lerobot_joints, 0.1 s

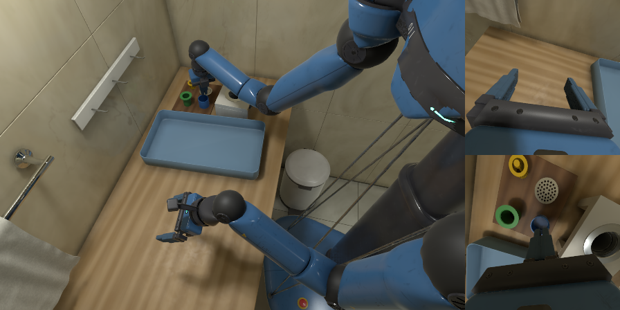R joints 42 29 76 -5 -95 -150, 480 -608 883, 6 -17 -98, -96 -28 0, 4. L joints -32 3 116 -18 -70 -159, 549 -1 981, 77 -14 -62, -17 -99 0, 94. Torso joints 695. Base. Camera 355 283 1700, 1 -56 -83, -100 3 -4
{"right_j1.pos": 42.4, "right_j2.pos": 28.9, "right_j3.pos": 75.7, "right_j4.pos": -5.2, "right_j5.pos": -95.3, "right_j6.pos": -149.8, "right_grip.pos": 4, "left_j1.pos": -32.2, "left_j2.pos": 2.6, "left_j3.pos": 116.3, "left_j4.pos": -18.4, "left_j5.pos": -70.1, "left_j6.pos": -159.1, "left_grip.pos": 100, "t1.pos": 694.9, "forward.pos": 0.0, "left.pos": 0.0, "turn_left.pos": 0.0}

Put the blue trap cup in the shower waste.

{"right_j1.pos": 43.4, "right_j2.pos": 34.2, "right_j3.pos": 64.8, "right_j4.pos": -2.4, "right_j5.pos": -95.1, "right_j6.pos": -149.7, "right_grip.pos": 7, "left_j1.pos": -32.1, "left_j2.pos": 2.5, "left_j3.pos": 116.3, "left_j4.pos": -18.4, "left_j5.pos": -70.1, "left_j6.pos": -159.1, "left_grip.pos": 100, "t1.pos": 694.9, "forward.pos": 0.0, "left.pos": 0.0, "turn_left.pos": 0.0}
